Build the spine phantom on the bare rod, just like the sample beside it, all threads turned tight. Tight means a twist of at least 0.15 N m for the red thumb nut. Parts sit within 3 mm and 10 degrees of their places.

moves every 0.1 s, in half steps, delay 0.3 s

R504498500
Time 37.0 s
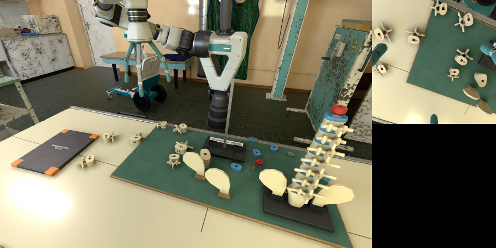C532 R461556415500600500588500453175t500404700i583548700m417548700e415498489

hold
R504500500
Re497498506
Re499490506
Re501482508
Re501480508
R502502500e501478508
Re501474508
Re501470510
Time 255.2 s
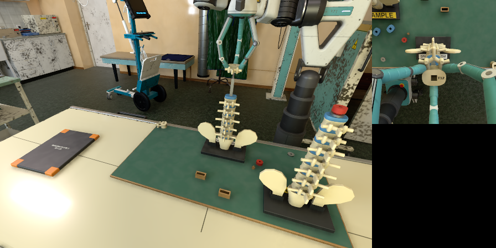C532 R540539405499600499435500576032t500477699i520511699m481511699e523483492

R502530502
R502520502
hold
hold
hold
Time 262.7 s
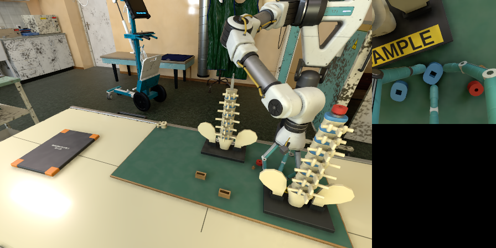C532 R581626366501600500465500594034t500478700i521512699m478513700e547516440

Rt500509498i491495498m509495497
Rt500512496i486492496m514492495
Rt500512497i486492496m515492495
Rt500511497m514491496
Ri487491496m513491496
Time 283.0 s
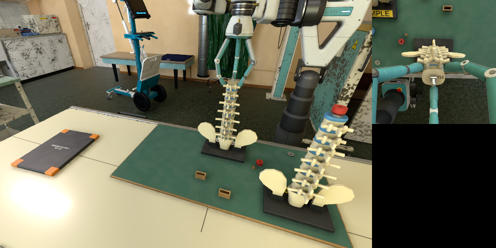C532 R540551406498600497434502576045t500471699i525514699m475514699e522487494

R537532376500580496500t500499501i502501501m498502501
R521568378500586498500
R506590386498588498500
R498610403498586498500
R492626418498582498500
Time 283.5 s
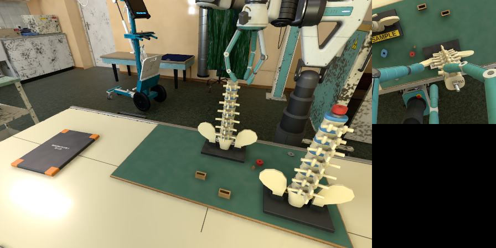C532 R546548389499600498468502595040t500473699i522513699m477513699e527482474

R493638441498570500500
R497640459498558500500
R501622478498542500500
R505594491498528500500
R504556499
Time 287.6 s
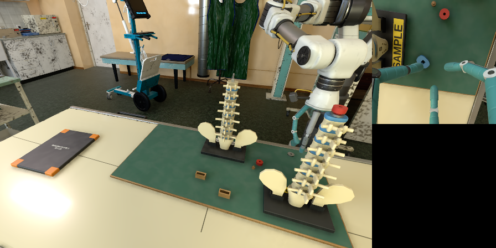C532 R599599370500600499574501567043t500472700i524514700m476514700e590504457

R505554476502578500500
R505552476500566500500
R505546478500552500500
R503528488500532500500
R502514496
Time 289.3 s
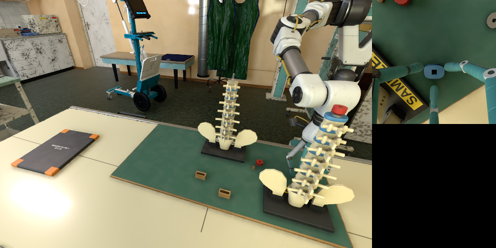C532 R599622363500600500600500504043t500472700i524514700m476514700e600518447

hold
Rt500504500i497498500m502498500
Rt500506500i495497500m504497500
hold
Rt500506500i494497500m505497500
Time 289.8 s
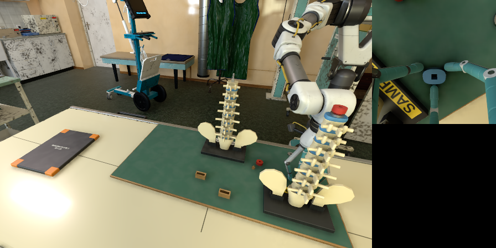C532 R599626363500600500600500504043t500472700i524514700m476514700e601520447

Rt500506500i494497500m505497500
Rt500501500m501500500
Ri493497499
Rt500505498i494497498m505497498
Rt500510497i489494496m511493496
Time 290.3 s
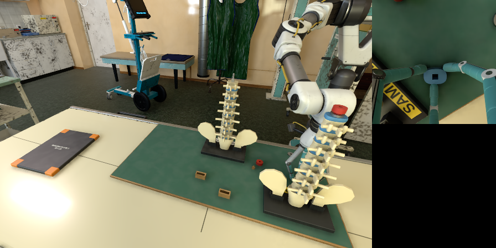C532 R599626363500600501600500504033t500480700i522512701m480512700e601520446

Rt500514496i485492495m516490495
Ri485492495m517489494
Rm515489495
Ri486495496
hold
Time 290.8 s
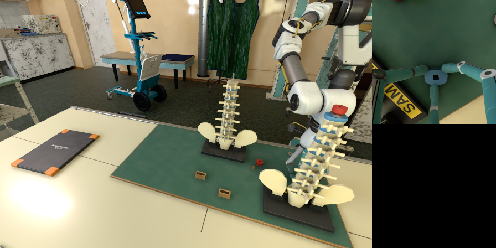C532 R599626363500600500600500504029t500482699i519510699m480512700e601520446

hold
R502474502500496502500
R497446506500488502500
R484408514500466500500i486496496m516488495
R469380526500442500500
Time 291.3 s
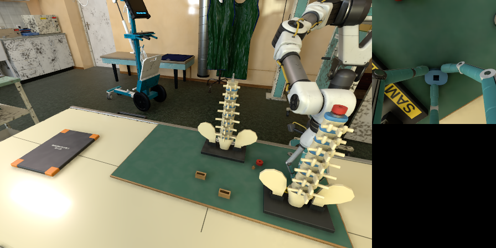C532 R599626363500600500600500505029t500483699i519510699m480512700e601520447

R451364538502422500500e450428548
R440356545502412500500e451424552
R435354551502406498500
R433354552502406498500m518490494
R431354554502404498500
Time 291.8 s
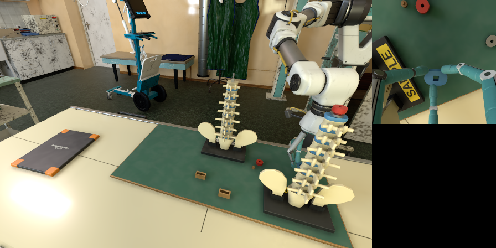C532 R593607367499600500593501536029t500483699i517511699m478511700e592507455

R427356555502404500500
R424356557502404500500
R422356557502404498500
R420358561502406498500
R418362562504406499500
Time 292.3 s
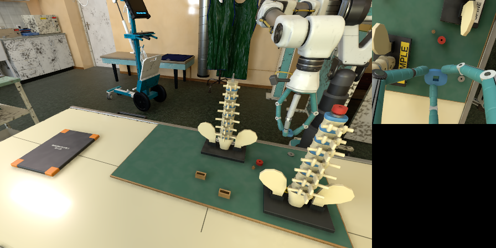C532 R579578377500600501552500586029t500483699i517511699m479511700e584494467

R415368566502404498500t499510497i489494496m519490493
R413376572502404498500
R405394581502404498500
R403414587502408498500
R415444582502422498500
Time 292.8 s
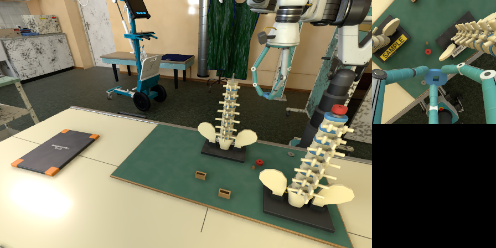C532 R562551390500600502488498599028t500483699i518511699m479512700e581485477

R433470568502440500500t499510498i488496497
R460488544502462500500
R481496524
hold
hold
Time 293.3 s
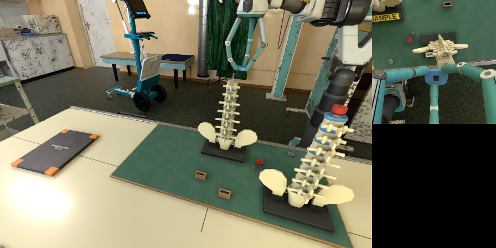C532 R544538405500600503438498578029t500483699i518511699m480512700e579481485

hold
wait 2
R506496501
R506496499t499509497i487497497
hold
R506496501
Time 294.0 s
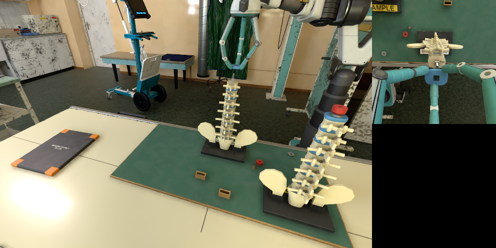C532 R542538407500600504434498575029t500483700i519511699m480512700e579481485

hold
hold
hold
R497504492498494500500
R492512485500490500500
R490520485500490498500
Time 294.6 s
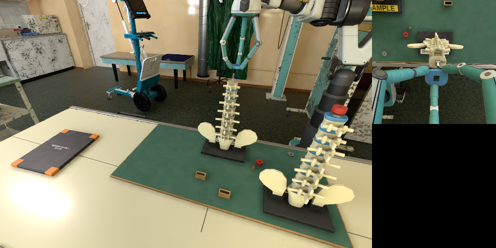C532 R543538407500600504434498575029t500484699i518512700m479512700e579481485

R495524491
R500524498
R504524500e500508498
R504526500
R504528500
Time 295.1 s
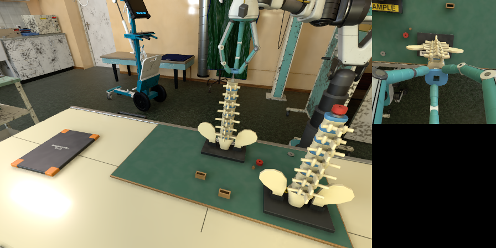C532 R541542404501600504430498572029t500484699i518512700m479512700e580483482

R504528502
R504526502
R504518502
hold
hold
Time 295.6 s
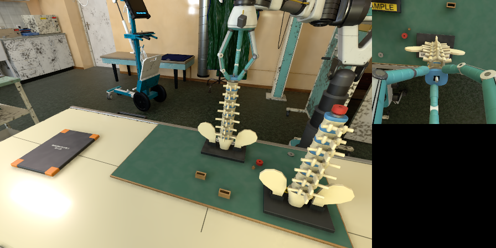C532 R541548404501600504430498572029t500484699i518512700m479512700e579484482

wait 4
R504496502t499506498i490497498m515492495
Rt500502499i497499499m505497498
Rt500499500i501500500m499500500
Rt500499500i501501500m499500500
Rt500498500i502501500m499501500
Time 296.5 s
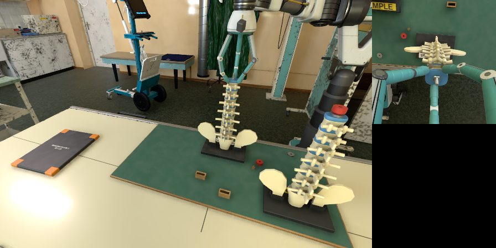C532 R541549404501600504430498572029t500483699i518512700m479513700e579485483

Rt500498500i502502500m498501500
Rt500493500i505503500m496503500
Rt500490500i506503500m495503500
Rt500491500i504501499m497501499
Rm500499499
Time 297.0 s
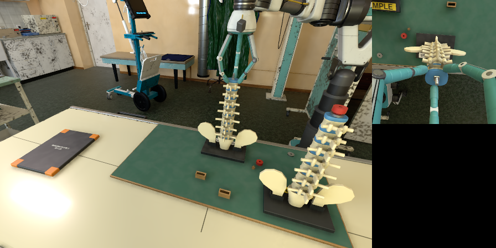C532 R541549404501600504430498572037t500479699i522514700m476515700e579485483

Ri500499500
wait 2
R504492502
R504486502
R504480502
R504476502
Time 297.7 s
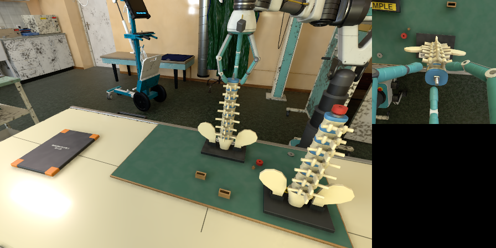C532 R541549404501600504430498572047t500470699i526515700m473515699e579485483

R504480502
hold
hold
R504496500
hold
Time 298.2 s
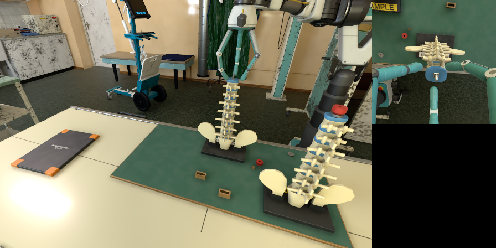C532 R541546404501600503430498572047t500470699i526515700m473515699e579484482

hold
Rt500497501i503502501m498502501
Rt500481504i517510504m484509504
Rt500458504i537521504m464521504
Rt500449501i548528500m457525501
Rt500456496i540523496m460523496
Rt500474495
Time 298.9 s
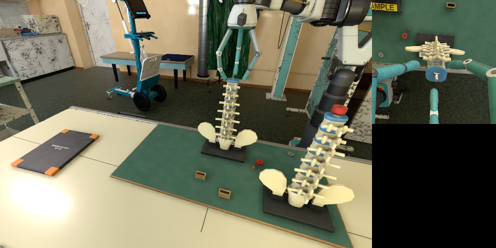C532 R541545404501600504430498572088t500449704i543525704m457525703e579484482

Rt500489497
hold
hold
R510492497500494502500t500506500i496497499m505497500
R517492492498490500500t500512500i491495499m510495500
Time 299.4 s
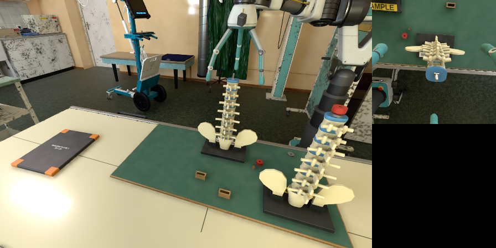C532 R541545404501600504430498572175t500404699i583548700m417548700e579484482

R537508480498484500500t500512500i491495500m510494500
R554530468498480500500t500512500i490494500m509495500
R569554464500480500500t500512500i490494500m509494500
R577566463498482500500t500512500i490494500m509494500
R582574470498486500500t500512500i490494500m509494500
R583578478498488500500t500512500i490494500m510495500
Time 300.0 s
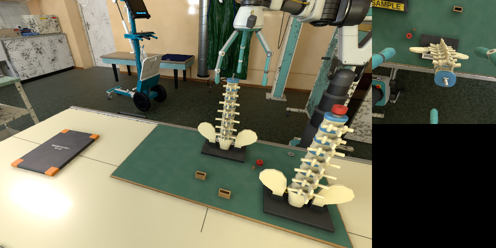C532 R547549400501600503423498564144t500423699i568539700m432539700e579485481

R582582488498490500500t500512500i490494500m510495500
R579584494500492500500t500512500i490494500m510495500
R579586500500492498500t500512500i490494500m510494500
R578586504498492498500t500512500i490494500m510494500e496528503
R578588506498492498500t500512498i490494500m510494500
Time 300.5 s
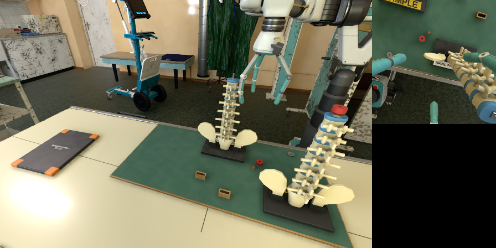C532 R563565395500600502418499557107t500442699i553530700m447531700e578491482

R575590509498490500500t500512488i490494498m510494499
R575590509498490500500t500512479i489494488m510494489
R575588509498486500500t500512472i490494478m510494479
R575588509498486500500t500511480i490494471m510494470
R575588509500484500500t500509490i491495480m509495479
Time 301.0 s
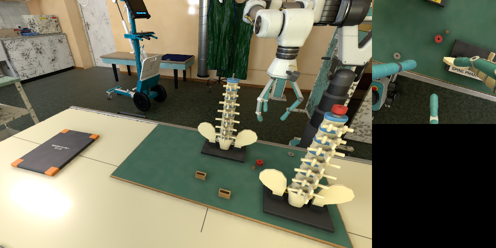C532 R578584396500600502415499552067t500463687i536520696m464521697e578497483

R578590508500482500500t500503498i492496490m508495489
R576590507498478500500t500503500i498499498m502499498
R578590506498476498500t500501499i499500499m501500499
R576586505498476498500t500504498i497498498m503498498
R572580503498476500500t500501500i498499500m502499500e514532471
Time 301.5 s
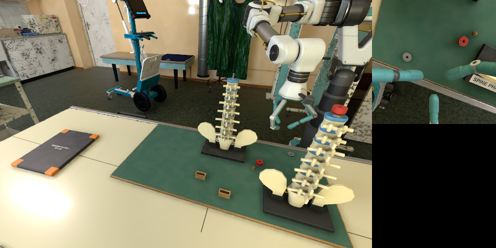C532 R593602397500600502409499542037t500475668i521512668m478512668e579504480

R566574502498476500500t500502499i498499499m502499499e513526473
R554558501498480500500t500499501i501500501m500500501e513524475
R540544501498484500500
R526524499
R512512501
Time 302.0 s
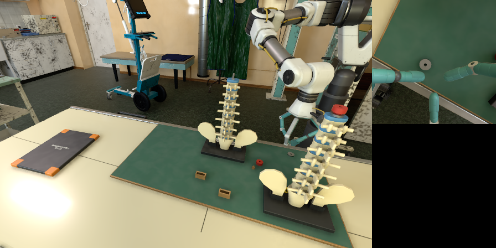C532 R606619397500600501403500526032t500478666i520511666m480512667e581510474

hold
hold
hold
hold
hold
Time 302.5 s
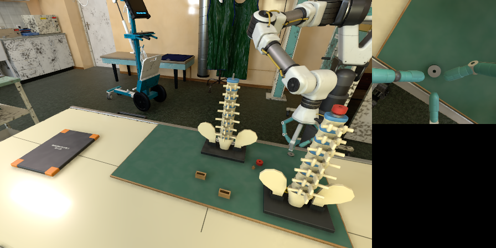C532 R609622397500600500402500522033t500477667i520511667m480512667e582511473

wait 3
R502518502
R500538502
R502552502
R502550500
R502542500
R502534502
R502522502
